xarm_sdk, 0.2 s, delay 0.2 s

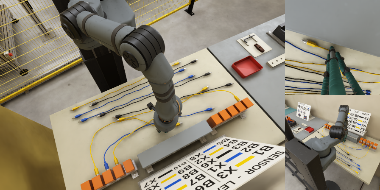R 574 112 874, 1 0 -100, 88 -48 0, 22. Base. Camera 730 -47 1683, -42 17 -89, 44 90 -4
arm.set_servo_cartesian([574.0, 112.0, 874.3, 179.8, -0.2, 61.3])
arm.set_gripper_position(147)
base.move(0.0, 0.0, 0.0)

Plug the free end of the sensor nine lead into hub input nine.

arm.set_servo_cartesian([573.9, 112.0, 877.9, 179.8, -0.3, 61.3])
arm.set_gripper_position(202)
base.move(0.0, 0.2, 0.0)
